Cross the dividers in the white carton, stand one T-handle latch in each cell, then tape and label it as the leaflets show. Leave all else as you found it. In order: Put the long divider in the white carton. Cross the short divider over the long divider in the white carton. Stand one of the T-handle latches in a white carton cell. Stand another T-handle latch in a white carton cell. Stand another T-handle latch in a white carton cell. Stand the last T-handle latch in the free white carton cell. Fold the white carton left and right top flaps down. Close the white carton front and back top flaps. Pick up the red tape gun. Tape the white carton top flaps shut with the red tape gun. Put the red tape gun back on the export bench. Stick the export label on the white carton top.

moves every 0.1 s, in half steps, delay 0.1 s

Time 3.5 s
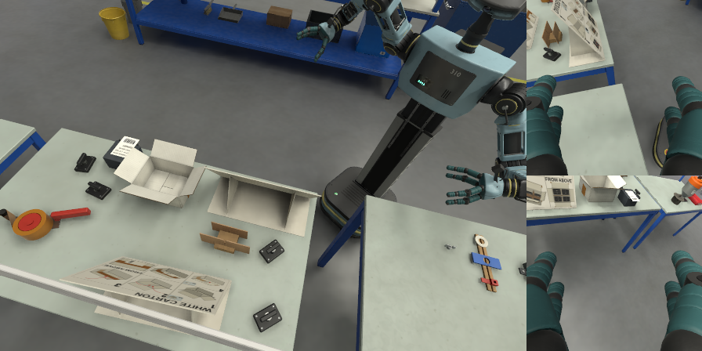C554 R568662549425549455436462566112t519434631i519566631m481566631r481434631e613591513 L677679376417546531540511591112t519566631i519434631m481434631r481566631e765691409

L438466443471464528500e515486491
L434456438465462533500e515484491
L437446435460460539500e518482491
L440434437455458545500e519480490
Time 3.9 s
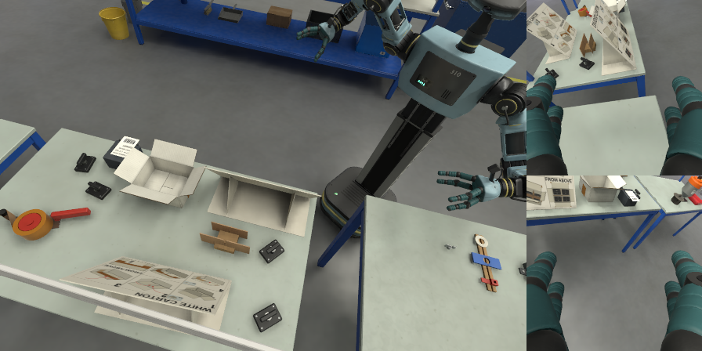C554 R568662549425549455436462566112t519434631i519566631m481566631r481434631e613590513 L666674366407536509521529593112t519566631i519434631m481434631r481566631e767689407

L446422443449458549500e522480489
L456408453444458555500e522478489
L470394465432460558500e522476489
L490382474400458552500e525472489
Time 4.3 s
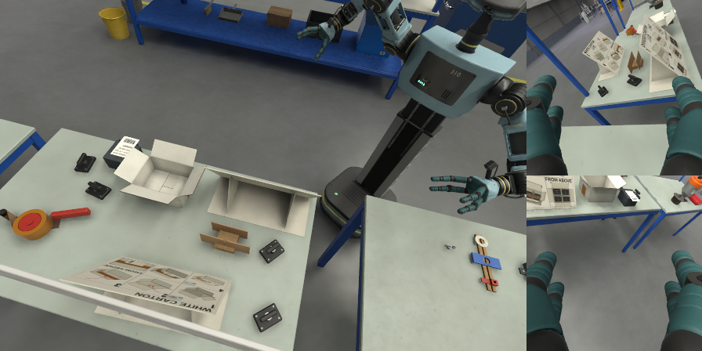C554 R568662549425549455436462566112t519434631i519566631m481566631r481434631e613591513 L657661356402511482490554583112t519566631i519434631m481434631r481566631e770685405

L514380483355454534500e525472489
L529388496317448507500e522474492
L534402515295442484500e521476494
L529418534287438472500e518478497
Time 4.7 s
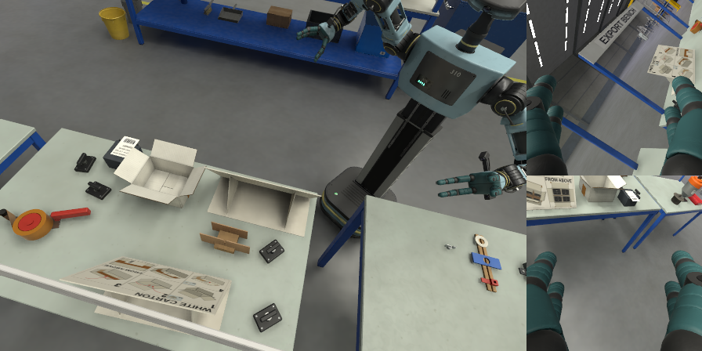C554 R568662549425549455436462566112t519434631i519566631m481566631r481434631e614591513 L658643353410474466466592520112t519566631i519434631m481434631r481566631e774681403

L521432556282440465500e517478496
L508446582279444465500e514478493
L499458608273452470500e511476486
L492468636259464480500e505470478
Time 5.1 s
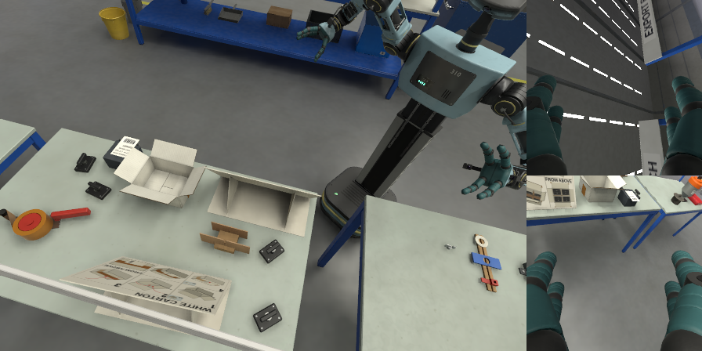C554 R568662549425549455436462566112t519434631i519566631m481566631r481434631e613591513 L662631363412455486496538408112t519566631i519434631m481434631r481566631e777677402

L491490659247478488500e501464470
L494524664238496493500e497458463
L505568644240512495500e493454461
L517606605252526492500e493450461
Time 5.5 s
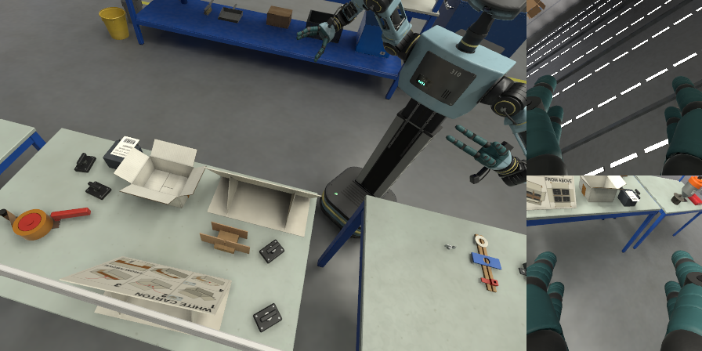C554 R568662549425549455436462566112t519434631i519566631m481566631r481434631e613591513 L660631386410468529504428431112t519566631i519434631m481434631r481566631e777671398

L531630554270536486500e494450464
L544636503289542479500e494450466
L556628461311544471500e494452469
L564608429335542464500e496454473
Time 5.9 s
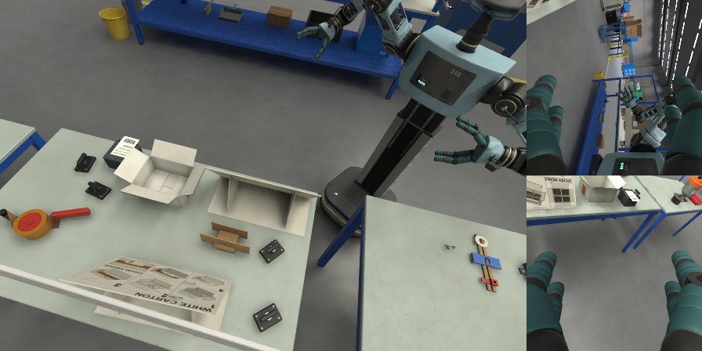C554 R568662549425549455436462566112t519434631i519566631m481566631r481434631e613590513 L666654394419536547497418557112t519566631i519434631m481434631r481566631e776665393

L570584412360538459500e496456476
L571560408384532458500e495460481
L566538414404526459500e500462484
L558522426426520464500e502468488
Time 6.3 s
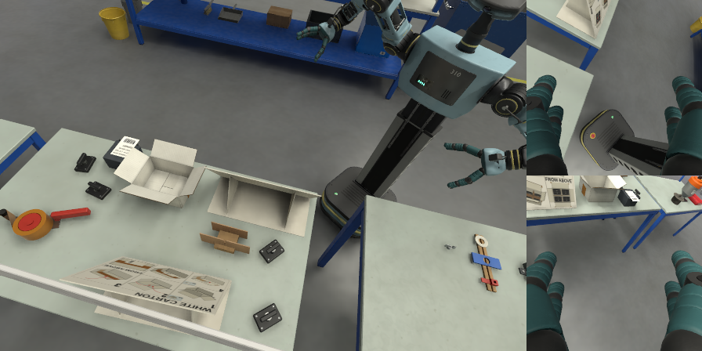C554 R568662549425549455436462566112t519434631i519566631m481566631r481434631e613591513 L675666382435572524500468595112t519566631i519434631m481434631r481566631e776660391

L548510441445516470500e500474490
L535504461464510478500
L521500478
L510498490489502494500
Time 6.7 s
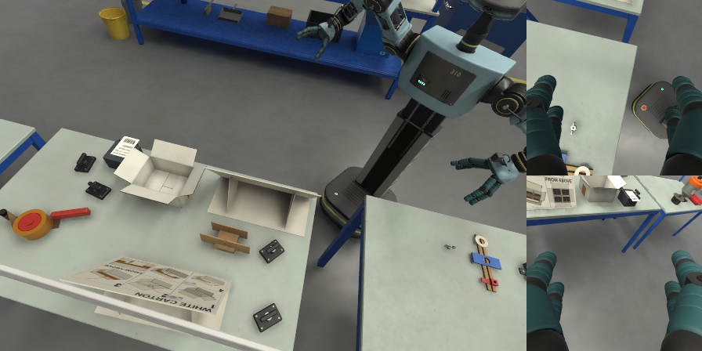C554 R568662549425549455436462566112t519434631i519566631m481566631r481434631e613590513 L683669372449586505506498600112t519566631i519434631m481434631r481566631e776657390

hold
hold
hold
hold
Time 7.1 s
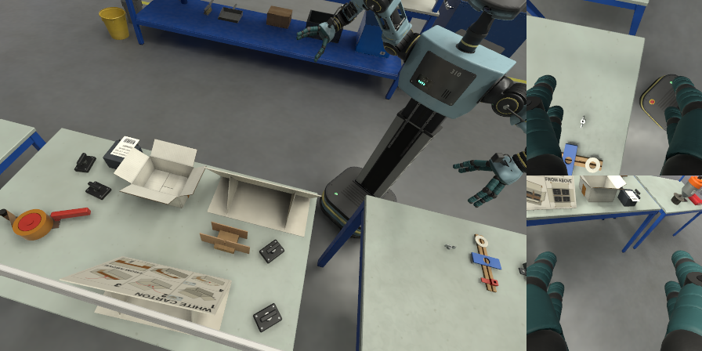C554 R568662549425549455436462566112t519434631i519566631m481566631r481434631e613590513 L683669371450587503507500600112t519566631i519434631m481434631r481566631e776657390

hold
L502498504
hold
L503498505
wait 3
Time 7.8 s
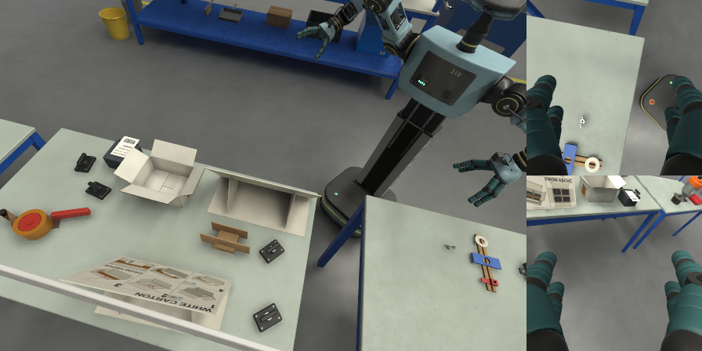C554 R568662549425549455436462566112t519434631i519566631m481566631r481434631e613590513 L684669371450587503507500600112t519566631i519434631m481434631r481566631e776657390

hold
B502498500
B506494499
B511488498
B517482498
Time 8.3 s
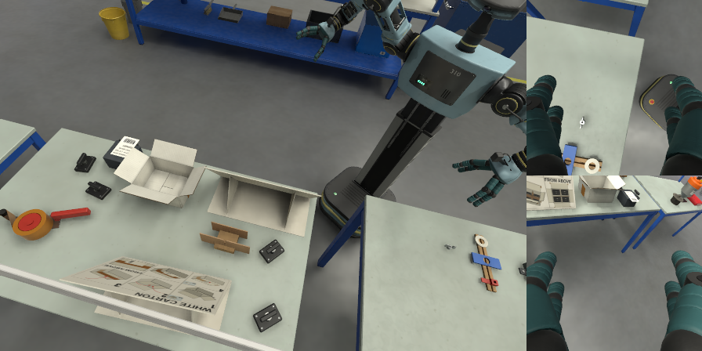C554 R566662550425548456436461566112t519434631i519566631m481566631r481434631e610590513 L681669371450586503507500600112t519566631i519434631m481434631r481566631e772657390

B523476497
B528471496
R496502502 B532466495
B536461495
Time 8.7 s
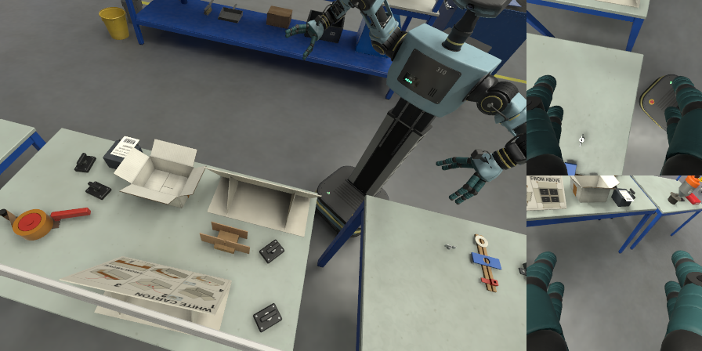C554 R550662553424549456437462567112t519434631i519566631m481566631r481434631e595591516 L663669373450586504508500600112t519566631i519434631m481434631r481566631e755657390

B540457494
B544454494
B547451494
B549448493
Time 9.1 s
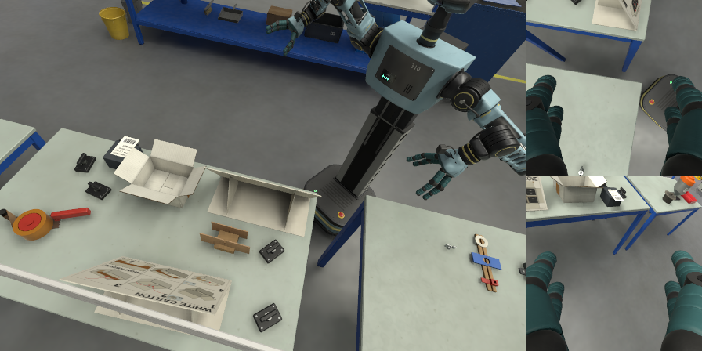C554 R522662558423549458438462568112t519434631i519566631m481566631r481434631e570590520 L632669377450586505510500600112t519566631i519434631m481434631r481566631e728657392

B550446493
L499498504 B551445493
B552445493
B552445492
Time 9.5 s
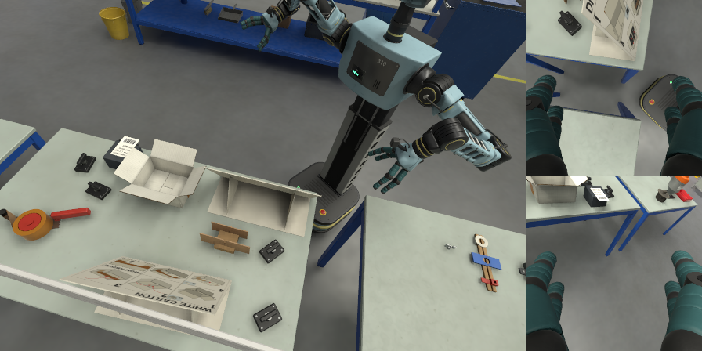C554 R496662565423549459439462569112t519434631i519566631m481566631r481434631e539590526 L602669382450587506512500599112t519566631i519434631m481434631r481566631e695657395

B551446492
B549448493
B547450494
B544453494
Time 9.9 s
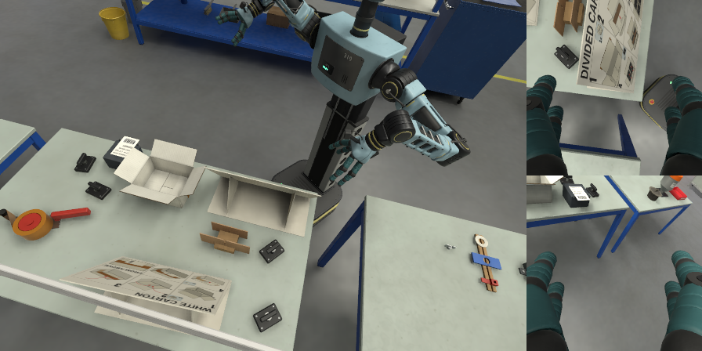C554 R464662573422549461441462571112t519434631i519566631m481566631r481434631e510590533 L566669387450587507514500599112t519566631i519434631m481434631r481566631e663657398

B541456494
B538460494
B534464495
B529470496
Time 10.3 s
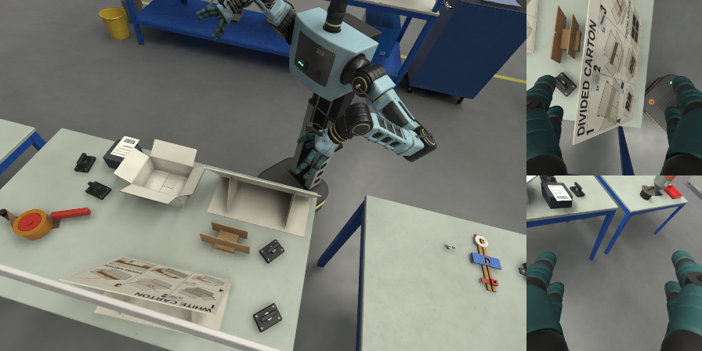C554 R446662579421549462442462572112t519434631i519566631m481566631r481434631e488590538 L545669391451587507515500599112t519566631i519434631m481434631r481566631e639657401

B523475497
B518481498
B513486498
B508492499
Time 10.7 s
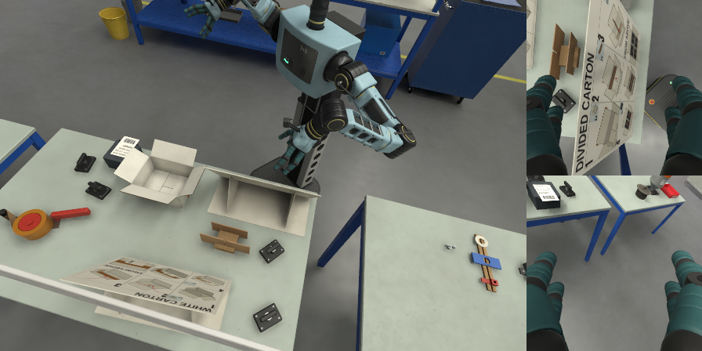C554 R434662582421549463442462572112t519434631i519566631m481566631r481434631e476590541 L532669394451587508516500599112t519566631i519434631m481434631r481566631e626657403

B505497499
B509501498
B519503496
B530504494
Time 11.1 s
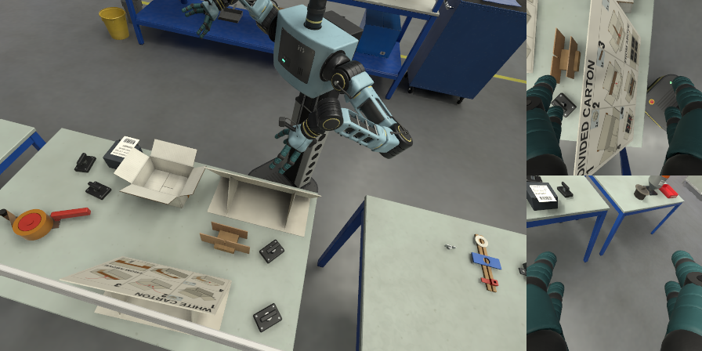C554 R433662581421548463443462573112t519434631i519566631m481566631r481434631e473590539 L530668393450586508517500599112t519566631i519434631m481434631r481566631e622657400

B540504492
B548504490
B554505489
B557506488
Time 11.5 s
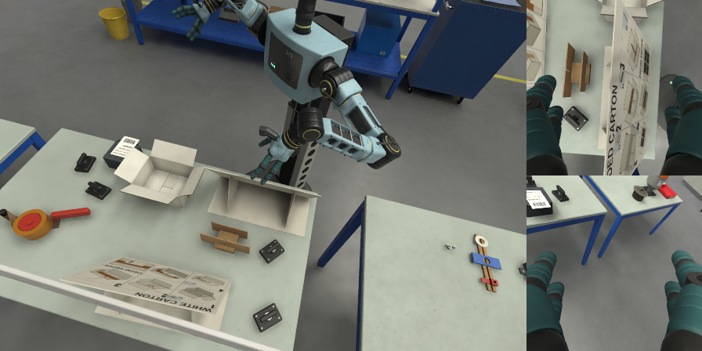C554 R419662571420549465445462574112t519434631i519566631m481566631r481434631e459590529 L511669380451587510519500598112t519566631i519434631m481434631r481566631e605657387

B558506487
B557505488
B553505489
B547504490
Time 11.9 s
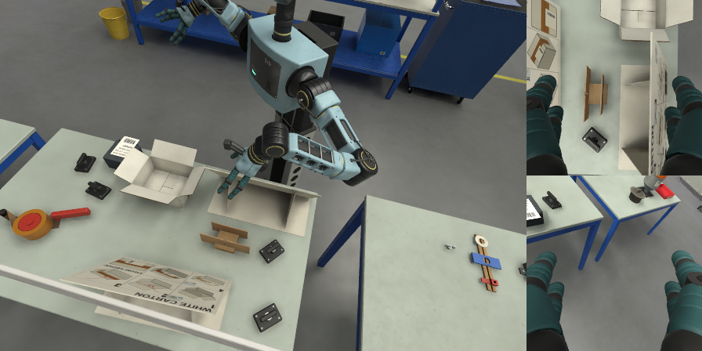C554 R403662561419549468447462576112t519434631i519566631m481566631r481434631e442590518 L488669367451587511523500597112t519566631i519434631m481434631r481566631e582657370

B540504491
B531503494
B520502496
hold
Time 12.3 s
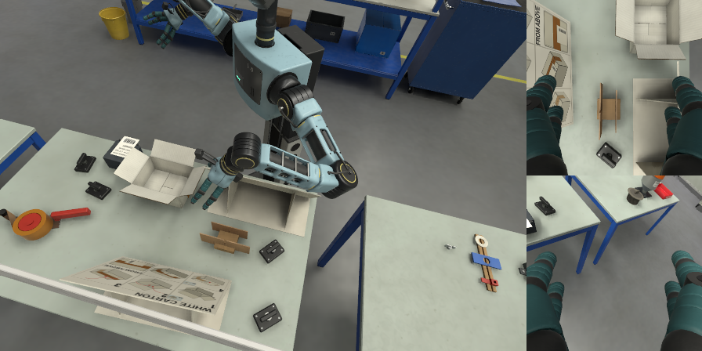C554 R394662555418549470449462577112t519434631i519566631m481566631r481434631e432590512 L475669359452587512524500597112t519566631i519434631m481434631r481566631e569658361

hold
hold
B501500500
L494504499
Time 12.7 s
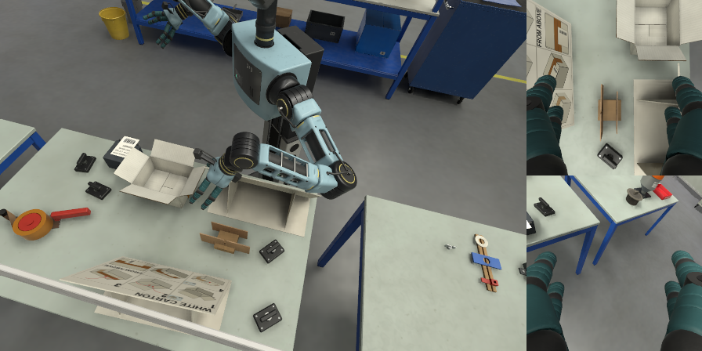C554 R395662556418548469449462577112t519434631i519566631m481566631r481434631e432590512 L476668360451586512525500597112t519566631i519434631m481434631r481566631e569657361

L488510498503504499500e493498496
L483512502504506500500e489504496
L481516510506510501500e481506494
L474520513508514502500e475506491
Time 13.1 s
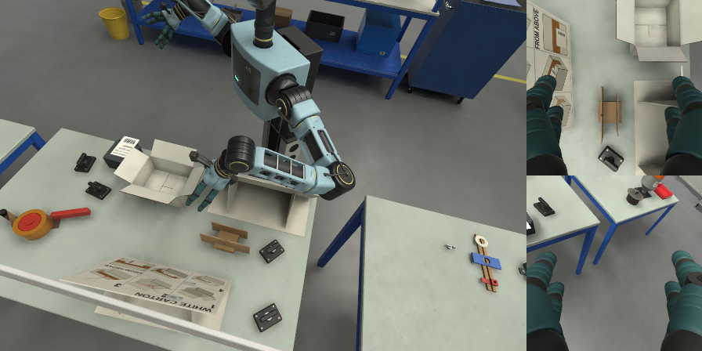C554 R394662555418549470449462577112t519434631i519566631m481566631r481434631e431590511 L472671360452586516528498596112t519566631i519434631m481434631r481566631e567657360

L467528514509516500500e470504488
L458536513509518500500e464502487
L452542512509520500500e462500486
L451546514507522499500e458498486
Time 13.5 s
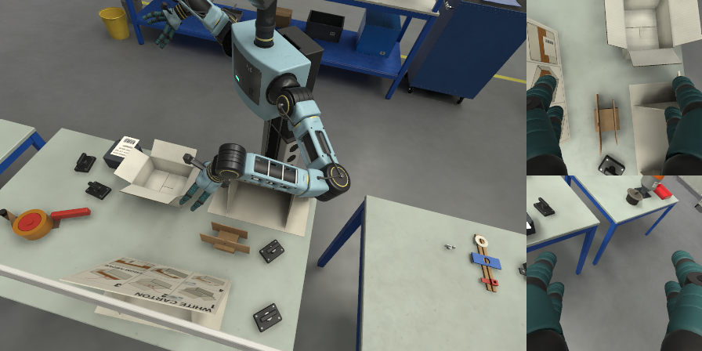C554 R394662555418549470449462577112t519434631i519566631m481566631r481434631e432590511 L467676362454586524536493593112t519566631i519434631m481434631r481566631e562657358

L451550514505524498500e454492484
L452554512502524497500e452486483
L455560507500522496500e452480483
L460562498497520494500e454476484
